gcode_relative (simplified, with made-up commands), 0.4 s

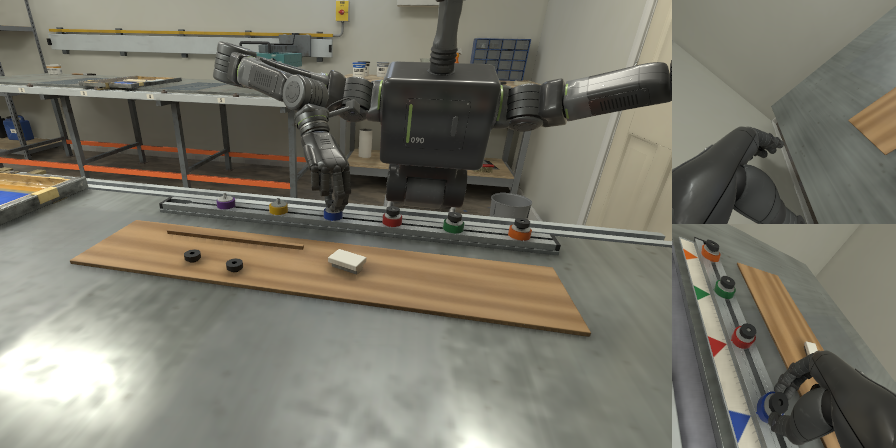R 473 -199 48, 0 0 -100, 79 61 0, 22, tips 15 28 125, 24 65 126, 7 66 125, -10 40 66, -22 39 59. L 504 382 333, 0 0 -100, -100 0 0, 96, tips 15 12 123, 21 -106 124, 4 -106 125, -13 -107 122, -28 -104 102. Base. Camera 1186 -51 337, -89 -17 -42, -20 98 2

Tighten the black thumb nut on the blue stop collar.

T1 G91 G1 X-1.0 Y0.5 Z-0.7 A0.0 B0.1 C-10.4 S5.2
T1 M100 (thumb) 1.1 8.4 -2.6
T1 M100 (index) -0.6 -5.0 -1.1
T1 M100 (middle) -1.0 -3.4 -1.0
T1 M100 (ring) 0.0 0.0 -1.5
T1 M100 (little) 0.5 0.3 -0.9
